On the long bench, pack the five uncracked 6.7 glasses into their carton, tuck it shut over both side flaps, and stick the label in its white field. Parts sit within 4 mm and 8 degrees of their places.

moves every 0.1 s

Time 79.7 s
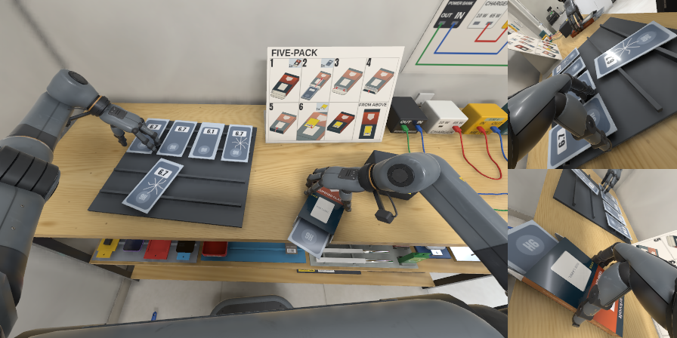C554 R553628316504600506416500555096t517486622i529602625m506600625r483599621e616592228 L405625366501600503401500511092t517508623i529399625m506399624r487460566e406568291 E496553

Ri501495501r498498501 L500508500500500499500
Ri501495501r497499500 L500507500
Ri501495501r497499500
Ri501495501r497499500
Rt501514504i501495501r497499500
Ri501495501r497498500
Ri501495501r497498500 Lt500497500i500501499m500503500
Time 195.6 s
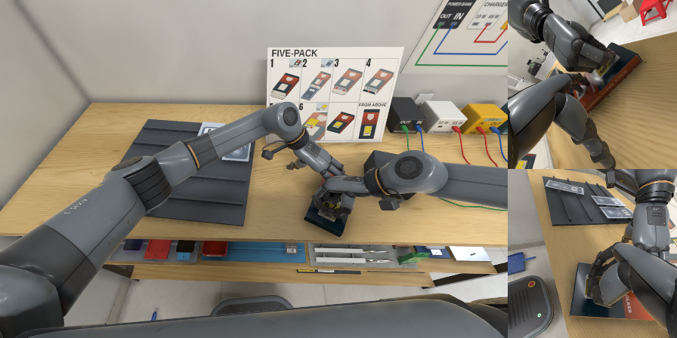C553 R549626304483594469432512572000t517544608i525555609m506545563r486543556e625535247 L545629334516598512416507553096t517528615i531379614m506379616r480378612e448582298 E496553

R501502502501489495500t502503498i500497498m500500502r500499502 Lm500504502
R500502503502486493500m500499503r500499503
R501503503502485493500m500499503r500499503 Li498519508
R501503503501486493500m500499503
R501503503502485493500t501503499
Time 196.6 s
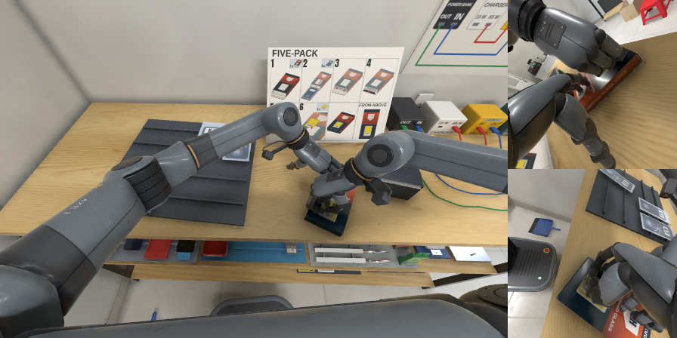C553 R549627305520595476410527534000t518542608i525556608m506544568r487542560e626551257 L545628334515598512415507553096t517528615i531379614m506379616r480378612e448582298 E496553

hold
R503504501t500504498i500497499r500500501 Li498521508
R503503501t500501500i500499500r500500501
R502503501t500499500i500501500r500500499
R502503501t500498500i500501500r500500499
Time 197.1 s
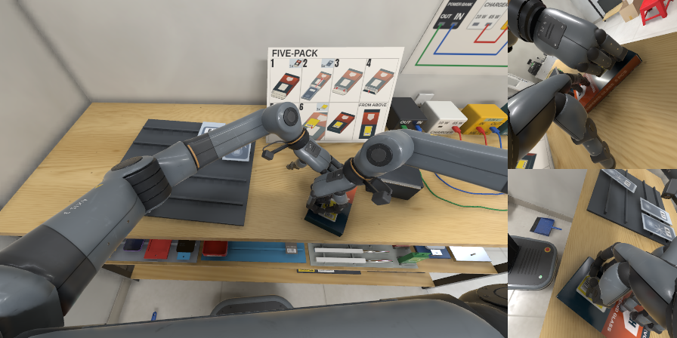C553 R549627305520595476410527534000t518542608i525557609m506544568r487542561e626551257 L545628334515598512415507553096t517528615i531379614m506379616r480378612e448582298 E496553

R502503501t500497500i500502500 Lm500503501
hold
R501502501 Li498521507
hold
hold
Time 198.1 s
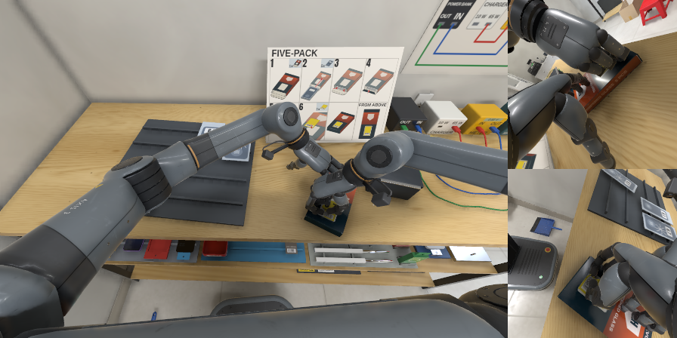C553 R549627304520595476410527534000t518539608i525559608m506544568r487542560e626551256 L545628334515598512415507553096t517528615i531379614m506379616r480378612e448582298 E496553

R502502503 Lm500501501
R502502504 Li498522509
hold
Lm500501501
Lm500501501
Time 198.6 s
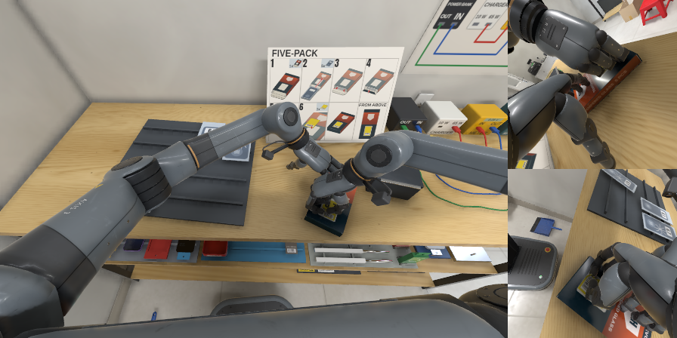C553 R549628305520595476410527534000t518539608i525558608m506544568r487542560e626551257 L545628334515598512415507553096t517528615i531379614m506379616r480378612e448582298 E496553

hold
Rt499501499i500501501m500500507r500499507
R502503503t500505497i500497499m500500506r500499506
Rt501511494i499491496m500500502r500500502 Li498523508
Rt503516490i499486491m500500497r500500497 Lm500500501
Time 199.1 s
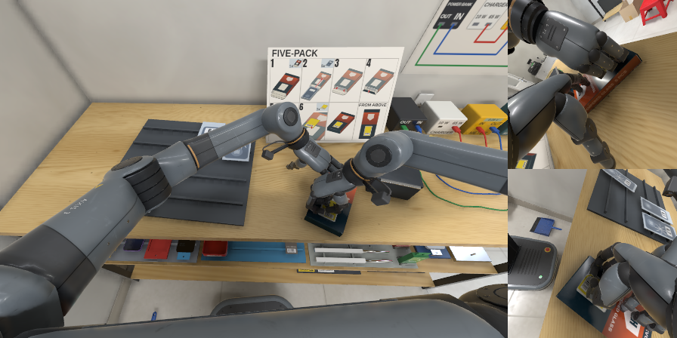C553 R549628305520595476410527534000t518541607i525557607m506543574r487541565e626551257 L545628334515598512415507553096t517528615i531379614m506379616r480378612e448582298 E496553

Rt503518489i499485491
R501503503500500500500i499485491m500500497r500500497 Lm500500501
Rm500500497r500500497 Li498523508m500500499
Rt503518488m500500497
Rm500500497r500501497
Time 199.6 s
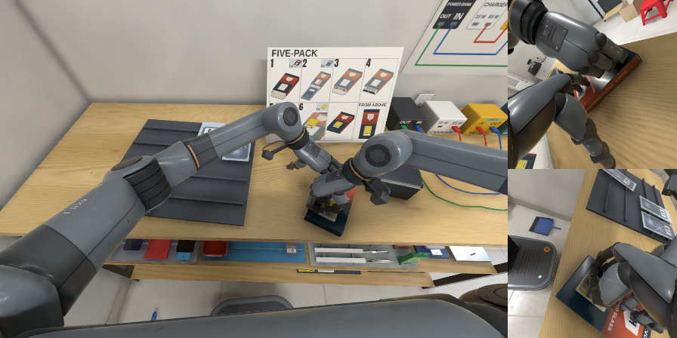C553 R549628305520595476410528534000t518542607i525555606m506543568r487541560e626552257 L545628334515598512415507553096t517528615i531379614m506379615r480378612e448582298 E496553

hold
Rm500500497r500501498
Li497524509
Ri499486493m500501498r500501499
hold
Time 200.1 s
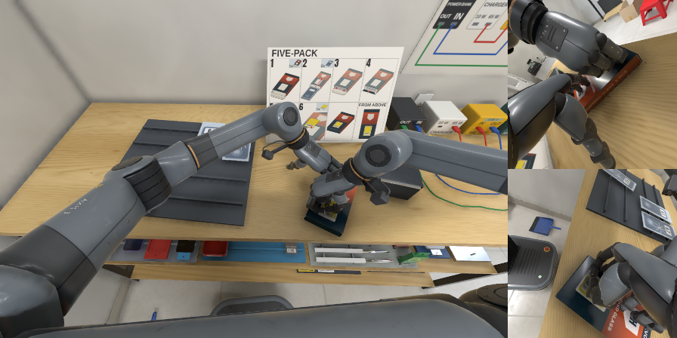C553 R549628305520595476410528534000t518542607i525555606m506544564r487542557e626552257 L545628334515598512415507553096t517528615i531379614m506379615r480378612e448582298 E496553

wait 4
Li497525509
hold
hold
R502501502 L498520502506500509500
R502500502 L498521502507500509500
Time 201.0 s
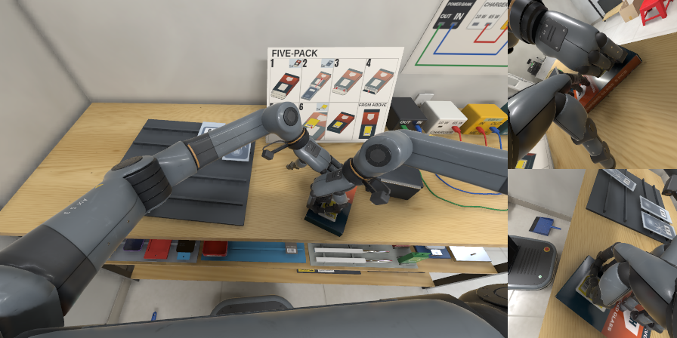C553 R549628305520595476410528534000t518543607i525554607m506544564r486543557e626551257 L545628334515598512415506553096t517528615i531379614m506379615r480378612e448582298 E496553

R502498503 L498522502507500510500i497526509
R501497503t504519487i499485491m500501499 L498524503507500511500
R502496503
R502496503
R502497503
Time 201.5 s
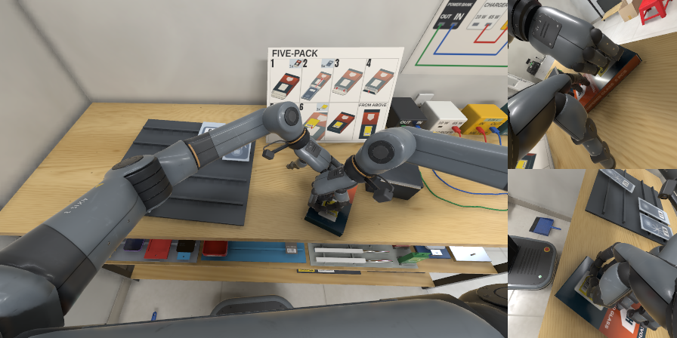C553 R550626306520595476410527534000t517543607i525554608m506545563r486543557e626550257 L545628334515598512415506553096t517528614i531378614m506379615r480378612e448581298 E496553

R501498503 Li497527509
Lm500499501
R502501503 Li497528510
hold
hold
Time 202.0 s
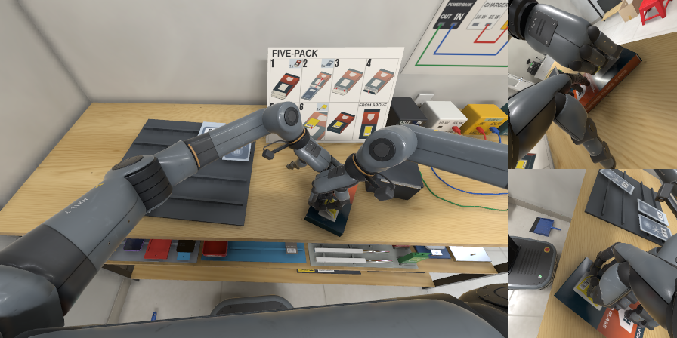C553 R550625306520595476410527534000t517543607i525555608m506545563r486543557e626550257 L545628334515598512415506553096t517528614i531378614m506377615r480378612e448582298 E496553

hold
Li497529510m500501501
hold
R503502503 L498524502m500501500
Lm500501500
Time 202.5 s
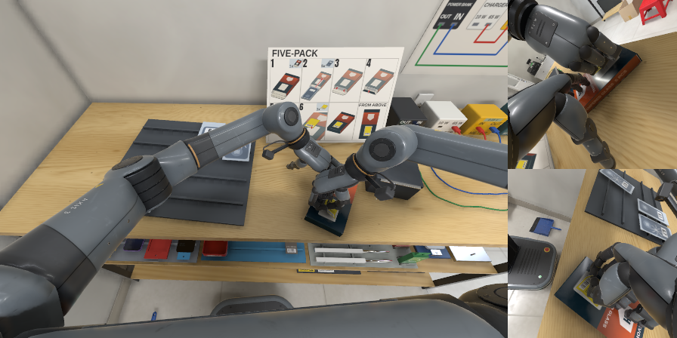C553 R550625306520595476410527534000t517543607i525555608m506545563r486543557e626550257 L545628334515598512415506553096t517529614i531379614m506378615r480378612e448582298 E496553

Li497530509
Lm500501500
hold
Rt504517488i499486491
Rt503515490i499489493r500500499 L498521503506500509500
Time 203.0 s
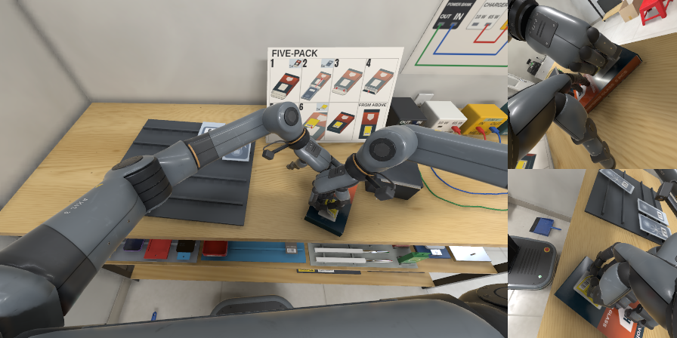C553 R550625306520595476410527534000t517543607i525555608m506545563r486543557e626550257 L545628334515598512415507553096t517528614i531379614m506379615r480378612e448582298 E496553

Rt502513492i499490495 L498517502506500508500i497530510
Rt502511493i499492496 L498514502505500507500
Rt502510494i499493496 L498511502504500506500i497528509
Rt502509494 L497509503504500505500
Ri499494496 L497507503503500504500i498524507
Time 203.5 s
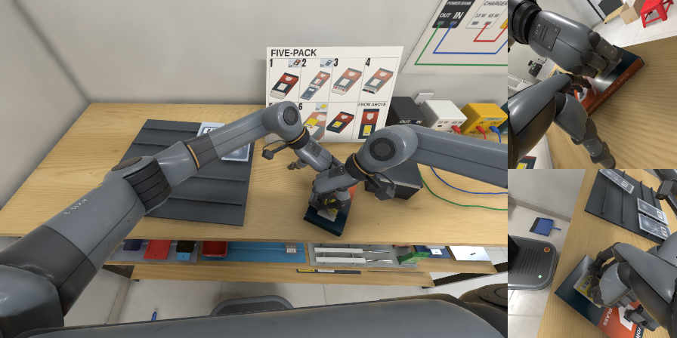C553 R550625306520595476410527534000t517544607i525555608m506545563r486543556e625550256 L545627333517598511416508553096t517528615i530386618m506379615r480378612e447582298 E496553

Rt502508495 L496507503i498522506
Ri499494497 L496509503i498517504
Ri500494497 Li499514504
L497510503i499512503
Li499510503
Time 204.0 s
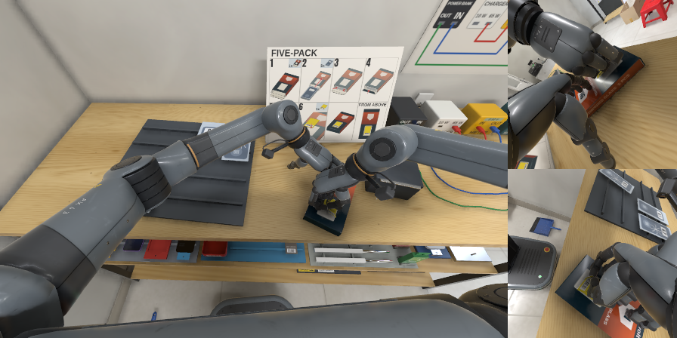C553 R550625306520595476410527534000t517544607i525555608m506545563r486543556e625550256 L545627333516598511416508553096t517528615i530389619m506379615r480378612e447582298 E496553

Rt502507495i500495497 Li499508502
Li499506502
Li499505502
R500501500t502507496 Li500505502
R499500499 Li500504502
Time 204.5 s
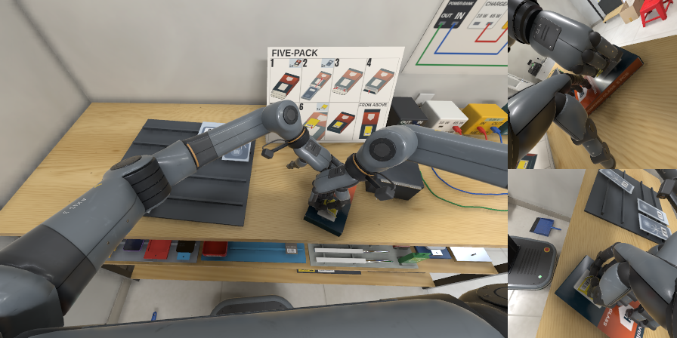C554 R550625306520595476410527534000t517544607i525555608m506545563r486543556e626550256 L545627333516598511416507553096t517528615i530385617m506379615r480378612e447582298 E496553

Li500503501
Li500502501
L500508500i500502501
Li500501501
R501501500500501501500 Li500501500
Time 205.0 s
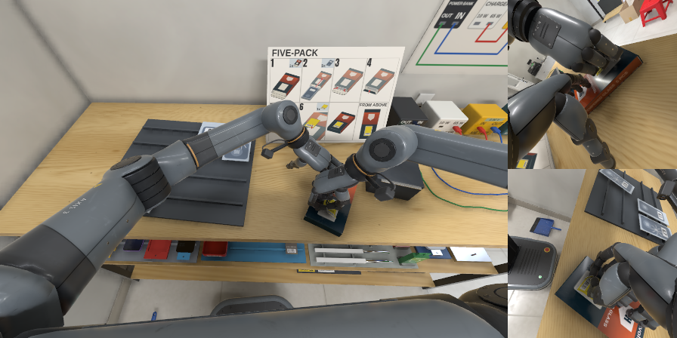C554 R549625305520595476410527534000t517544607i525555608m506545563r486543556e626549256 L545628334515598511416507553096t517528615i530383616m506379615r480378612e447581298 E496553

R501502500501504502500 Li500501500
R501502500502507502500 Li500501500
R502503500502509503500 Li500500501
R502503501503509503500 Li500499500
R501503501503509503500
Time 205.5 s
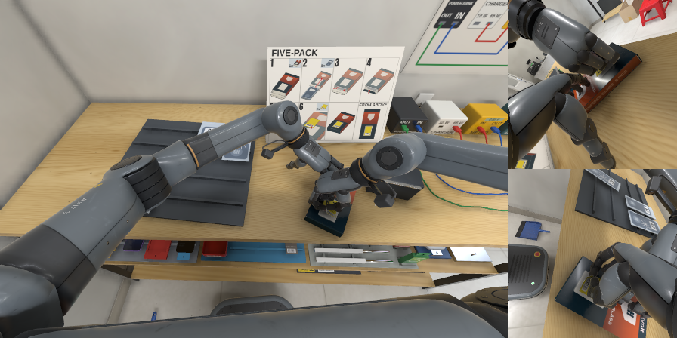C554 R550626306512597478415522547000t517544607i525555608m506545563r486543556e626545252 L545628333515598512415507553096t517528615i531379614m506379615r480378612e447581297 E496553

R501503501502509503500
R501502501502507503500
R500502500502505502500
R500501500
hold
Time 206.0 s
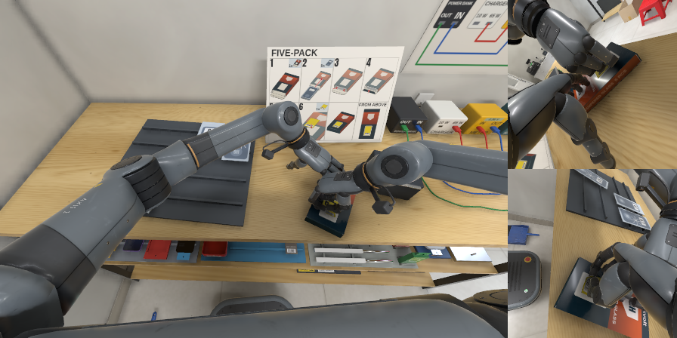C554 R549627306507598480419517556000t517544607i525555608m506545563r486543556e626541250 L545628333515598512415506553096t517528615i531379614m506378615r480378612e447581298 E496553

hold
R501500500 L499505500i500503502
R502500500500501500500 Li500504502
R503500499
R503500499499501500500 Lm500500501
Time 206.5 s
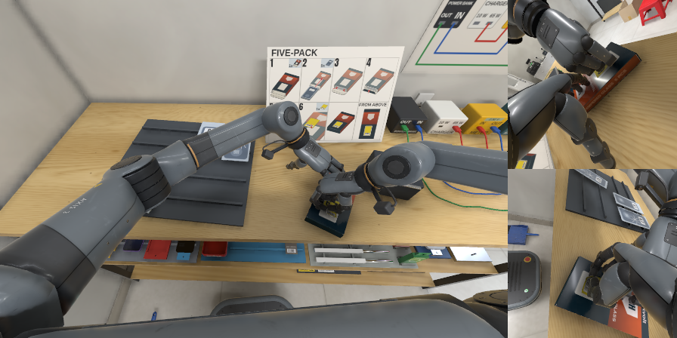C554 R550626305507598479419517557000t517544607i525555608m506545563r486543556e626539249 L545628333515598512415506553096t517528614i531378613m506378615r480378612e447581298 E496553

R502500499500501500500
R501501500 Li499505503
hold
hold
hold
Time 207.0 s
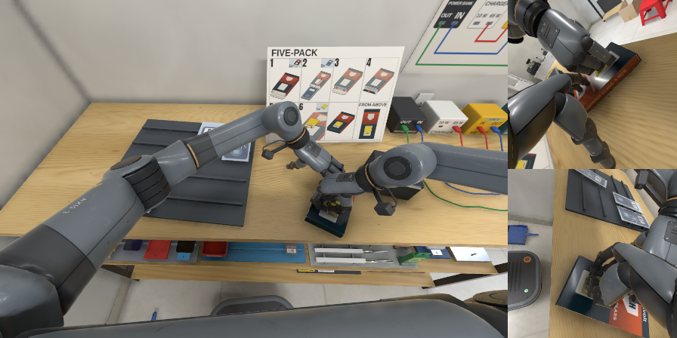C554 R551627305506598480420517557000t517544607i525555608m506545563r486543556e626538249 L545628333515598512415506553096t517528614i531379614m506378616r480378612e447581298 E496553

R500502501 Lm500501500
R500503500 Li499505503
R501503500
R501503500 Li499506503
R501503500
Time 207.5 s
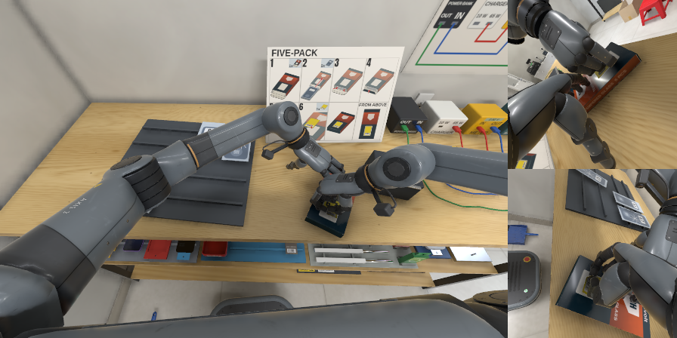C554 R551627305506598480420517557000t517544607i525555608m506545563r486543556e626539249 L545628333515598512415506553096t517528614i531379614m506379616r480378612e447581298 E496553

R501504500
hold
R501503501
R501503501
hold
Li499506503
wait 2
